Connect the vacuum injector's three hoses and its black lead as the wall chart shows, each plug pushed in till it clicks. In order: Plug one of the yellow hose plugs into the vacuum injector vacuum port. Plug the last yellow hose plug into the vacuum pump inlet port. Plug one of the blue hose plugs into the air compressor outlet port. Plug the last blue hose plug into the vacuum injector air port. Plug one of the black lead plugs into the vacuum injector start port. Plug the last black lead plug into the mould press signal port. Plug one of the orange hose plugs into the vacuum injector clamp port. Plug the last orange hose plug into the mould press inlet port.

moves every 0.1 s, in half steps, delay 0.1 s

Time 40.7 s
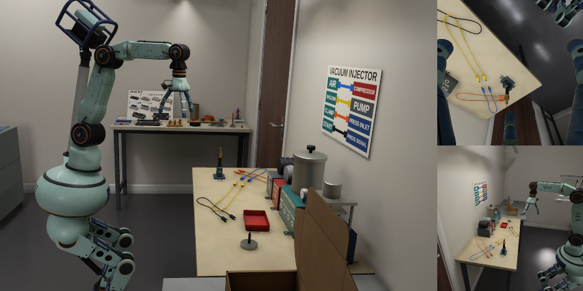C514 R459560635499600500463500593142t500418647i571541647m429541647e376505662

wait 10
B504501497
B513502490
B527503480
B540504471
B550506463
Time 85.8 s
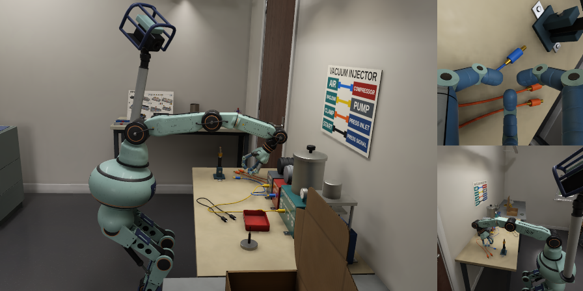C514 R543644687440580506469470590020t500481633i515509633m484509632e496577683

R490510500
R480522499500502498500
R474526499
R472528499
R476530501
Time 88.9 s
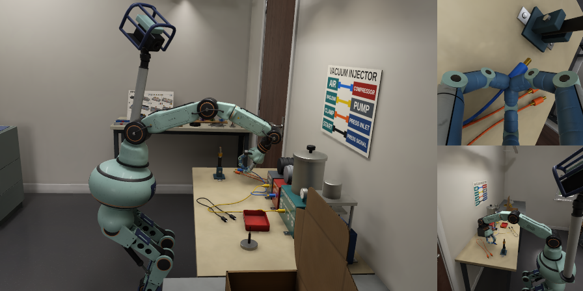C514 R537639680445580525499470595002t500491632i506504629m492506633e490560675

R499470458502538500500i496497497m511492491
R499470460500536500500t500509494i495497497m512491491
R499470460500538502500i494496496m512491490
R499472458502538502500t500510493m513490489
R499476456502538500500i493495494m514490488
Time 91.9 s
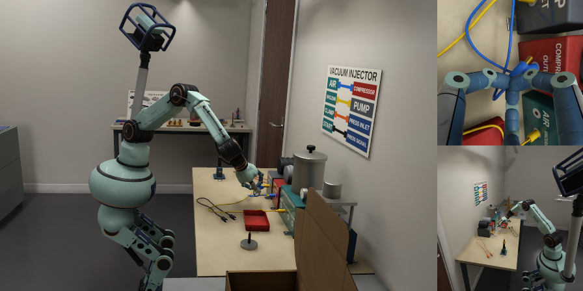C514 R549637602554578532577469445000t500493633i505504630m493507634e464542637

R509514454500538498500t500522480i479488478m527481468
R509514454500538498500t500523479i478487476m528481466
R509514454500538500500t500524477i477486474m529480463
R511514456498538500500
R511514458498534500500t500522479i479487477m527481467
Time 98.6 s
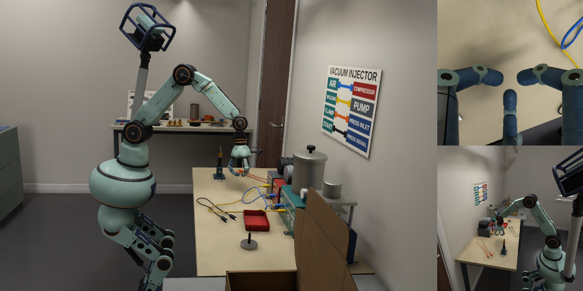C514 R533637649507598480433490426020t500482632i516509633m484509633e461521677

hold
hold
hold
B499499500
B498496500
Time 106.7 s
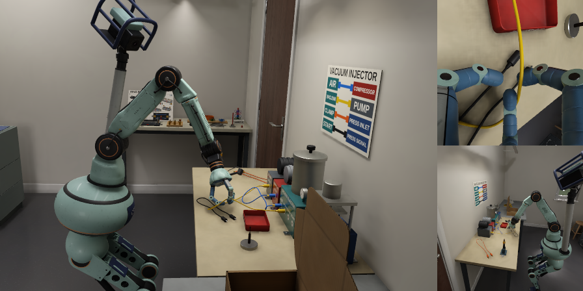C514 R515644582530576442441468426019t500482632i516509633m485508632e450522618

hold
hold
R498502514t500494500i505503500m494503500
R493504530t500485502i515509504m484509505
R491504540t500483507i519511510m481511510
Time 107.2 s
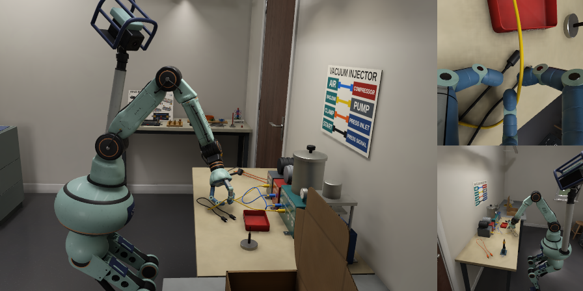C514 R515644583530575442441467427021t500481632i516509633m484509632e450523619

R489504540t500483509
R489506542
R489506542t500495504m497502502
R489506542
R489506542
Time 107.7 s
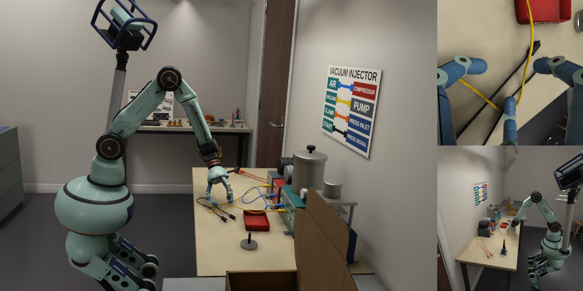C514 R512646595530575441441467427064t500460643i535520642m465520642e450523625

R493504536
R495504526
hold
hold
R500498498
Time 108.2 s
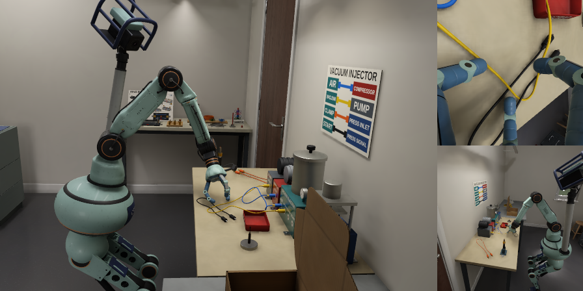C514 R510647602530575441441467427065t500460643i535520643m465520643e450523628

R502496496
R502492494
R502488494
R500484494
R500482496
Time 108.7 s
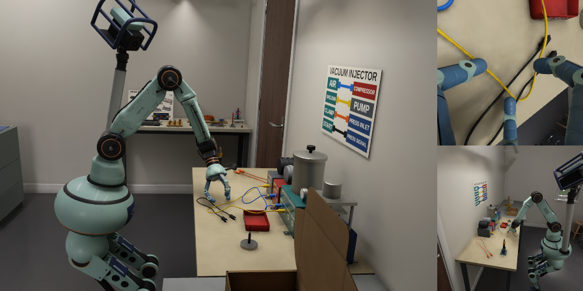C514 R511645601530575442441467427065t500460643i535520643m465520643e448521627

hold
R500498498
hold
hold
R502498492t500502498i495497493m505497493
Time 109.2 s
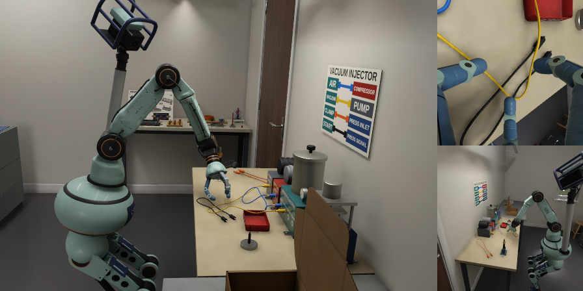C514 R511643600530575442441467427065t500460643i535520643m465520643e447521626

R505498482t500510493i490494490m510494490
R505500478t500513490i490494491m510494491
R505500478t500510492i491495495m509495495
R505498478i492496499m508496499
R505498478i495497500m507497500
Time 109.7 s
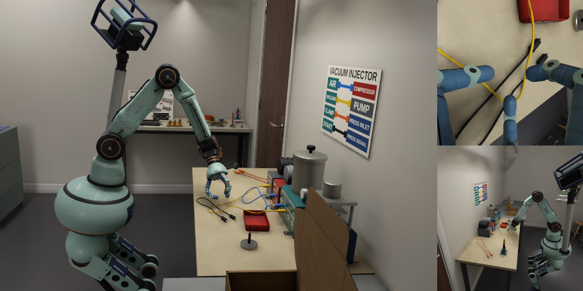C514 R512642595530575442441467427038t500473633i523513633m477513633e447521624

R505498478t500502500i496498500m504498500
R503498478t500505500i495497500m505497500
R503498478t500506500m503498500
R505500478t500505500
R505500478t500504500
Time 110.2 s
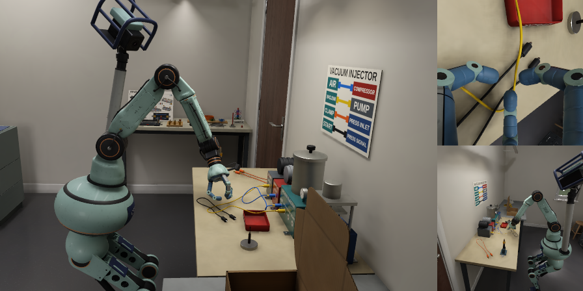C514 R513642589530575442441467427024t500478633i516509633m484510633e448521621

R505498480t500500499i498499499m502498499
R503498478t500504498i493496496m507496496
R503498478t500501499i498499498m502499498
R505500480t500502501i502501501m498501501
R505500482m496502502
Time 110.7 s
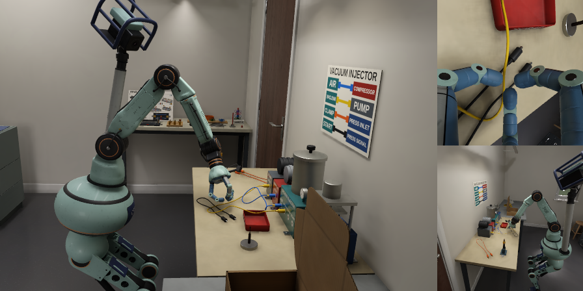C514 R514642584530575442441467427014t500482631i512507630m488507630e448521619

R502500490
R500500496
hold
hold
R508498486500498500500
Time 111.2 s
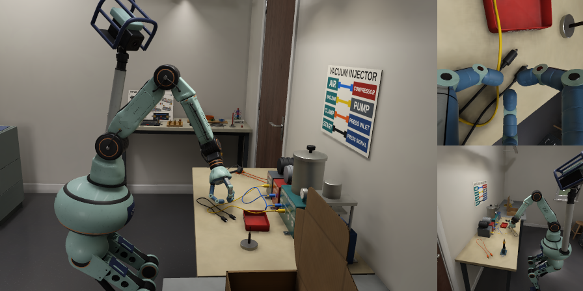C514 R515642581530575442441467427020t500482633i515509633m484509632e448521618

R517498469500496500500
R521500461500496500500
R523502461500494500500
R523502461
R521504461500498498500
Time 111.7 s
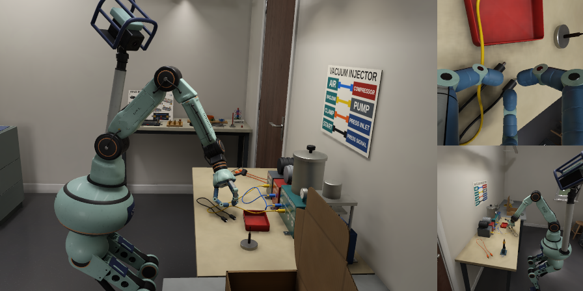C514 R520642573532576443444467424020t500482633i516509633m484509632e450522615

R513518474
R506530488
R498530502
R492526514
R491520518
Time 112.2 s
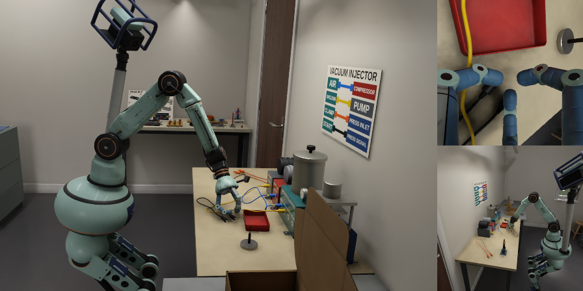C514 R522648569533575443444467424020t500482633i516509633m484509632e455527612

R492516516
R494512514
R492512514
R490510514
R490508514
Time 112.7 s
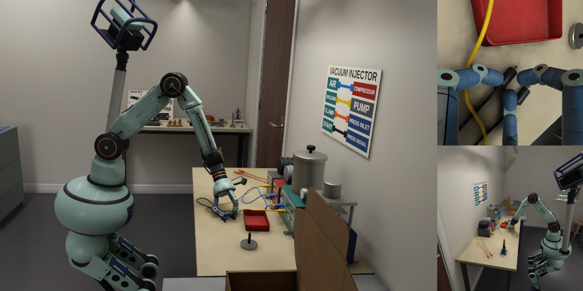C514 R520652573533575443444467424020t500482633i516509633m484509632e456528613

R494508510
R498508504t500499499
R502508498
R504508494
Rt500499501
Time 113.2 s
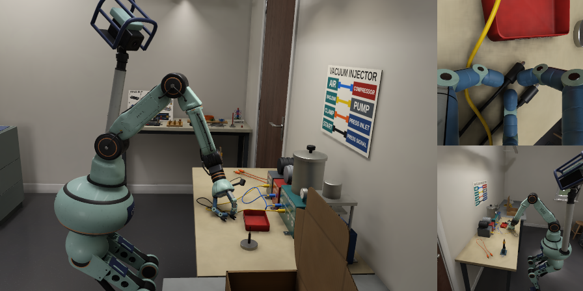C514 R519653574533575443444468424019t500483631i516509633m485509632e457529614

hold
Rm499500501
Rt500498502
Rt500503502i496497500m503497501
Rt500504501
R502508496t500505501i495497500
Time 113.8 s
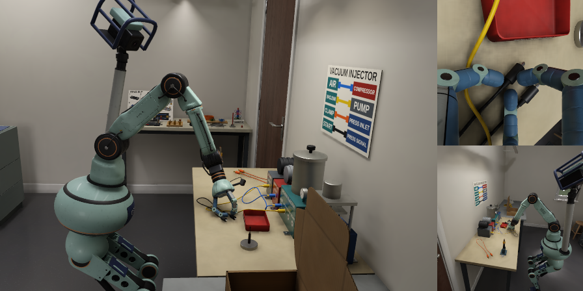C514 R519653574533576444444468424017t500484633i514508633m486509633e457529614

Rt500505500i495498500m504497500
Rt500504500i495498500m504497500
Rt500499500i499500500m504497500
Rt500504497i494496496m505496496
hold
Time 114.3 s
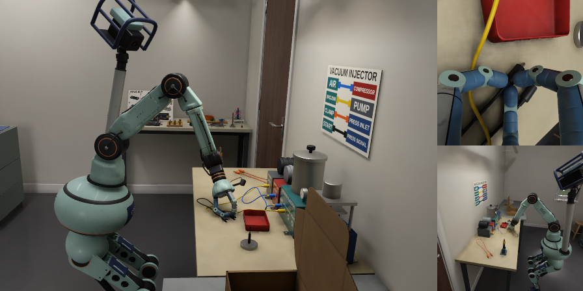C514 R519653574533575443444468424009t500488633i512506634m490506633e457529614

Ri493497496
hold
hold
hold
hold
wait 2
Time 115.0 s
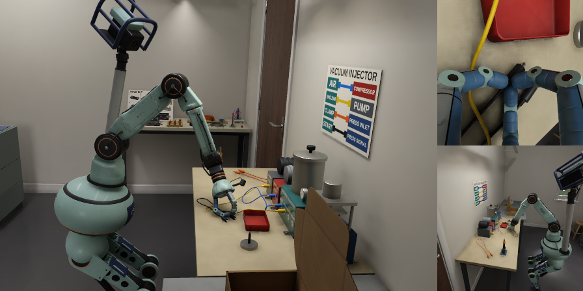C514 R519653574533575443444467424007t500488632i510506631m491506633e457529614

R500502496
R500496496
R500482498
R500466500500498502500t500505497i496498498m505496496
R504454494500488502500i496498498m506496496
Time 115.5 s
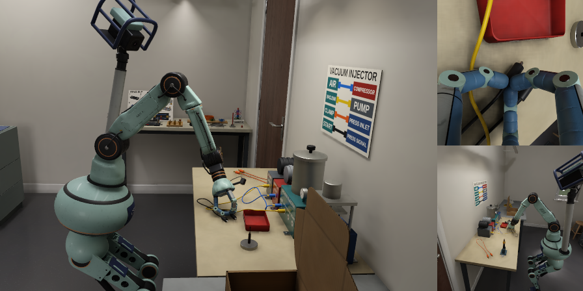C514 R519650574533575443444467424003t500489632i506504630m491506632e454527614

R512452486500478504500t500505497i497498498
R525460473502470506500t500505497i497498498m507495495
R539470461502466506500t500506496i496498497m508494494
R545480453504464506500
R545490453504464506500t500507496i495497497m509493493
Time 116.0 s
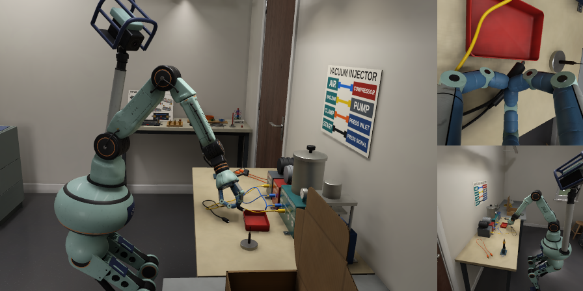C514 R527640566543578456469466411002t500490632i505503629m492506632e448522608

R543496453504462504500t500508495i494497496m510493492
R545498455504462502500i493496496
R543502455502464500500t500509494i492496495m512492491
R545504455502464498500i492495494m512491490
R545504455502464494500t500510493i491495493m513491489
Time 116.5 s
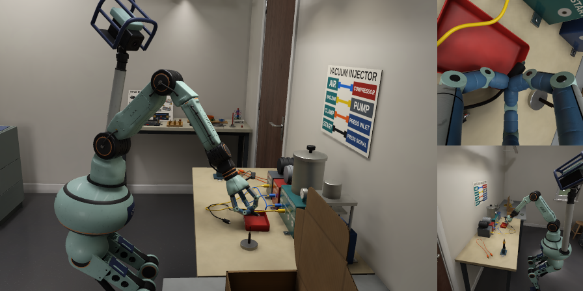C514 R538641555553580473499469405001t500490633i505503630m492506633e451525600

R547504455502462492500t500511492i490494492m514491488
R547504459500464490500m515490487
R545508461500466490500t500512491i489494491
R541510465500468490500i488493491m516489486
R537510469498474490500t500513491i488493490m517489485
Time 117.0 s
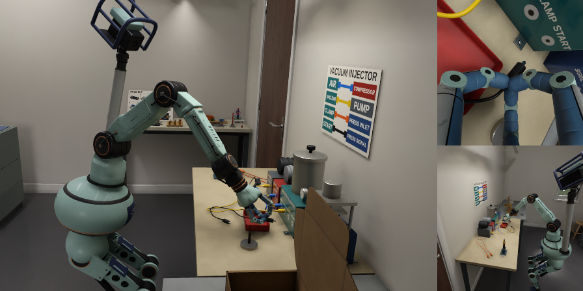C514 R550643545564577494529468410001t500490633i505503630m492506633e456535587

R533510477498482492500
R527510481500490494500t500514489i487492488m518488483
R516506490t500515488i486492487m519488482
R504502496500498498500m519487481
Rt500516488i485491486m520487481
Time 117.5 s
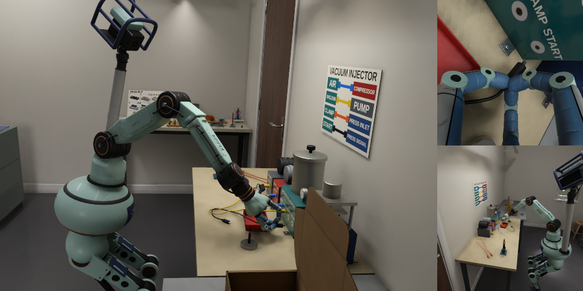C514 R557645540568573501538466414001t500491633i504503630m492506633e460544580

R500500500t500516487i484491485m520486480
Rt500517487i484490485m521486479
R504498502500500498500t500517486i483490484m522486478
R506498502
R508498502500498496500i482489483m522485477
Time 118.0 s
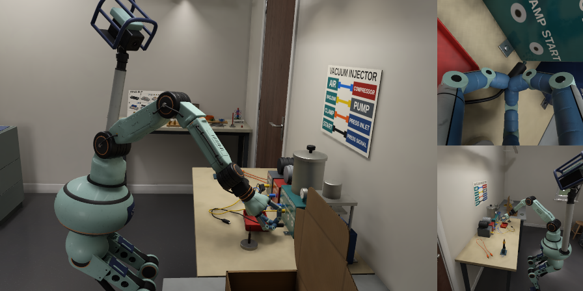C514 R558645540569572501538466414000t500491633i504503630m492507634e460544580

R508498502
R508498502500498496500
R508498504502498496500
R508498502502498496500
R506498502500498496500
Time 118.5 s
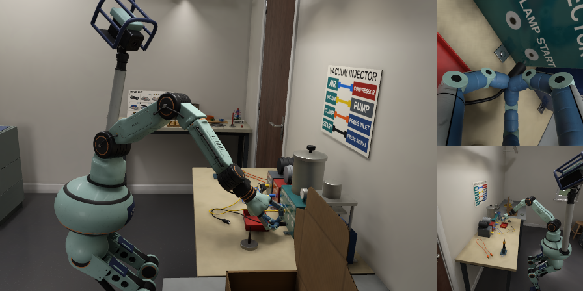C514 R560644541572570503538465415000t500491633i504503630m492507634e460545579

R508498502
R510498502
R512500502
R512500502
R510500502
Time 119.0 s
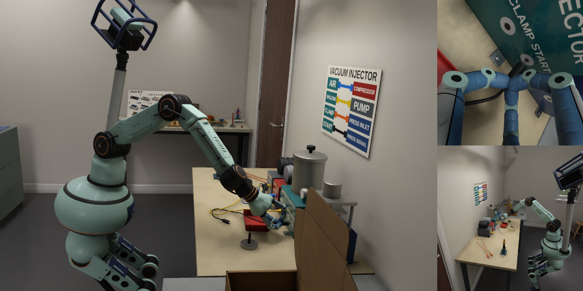C514 R563644541572569503538464415000t500491633i504503631m492507634e461546579

R510500500
R512498500t500518485
R514498502t500520483i480488478m525484473
R516498504t500522481i478487475m527483469
R518498501t500524478i476486471m528482465
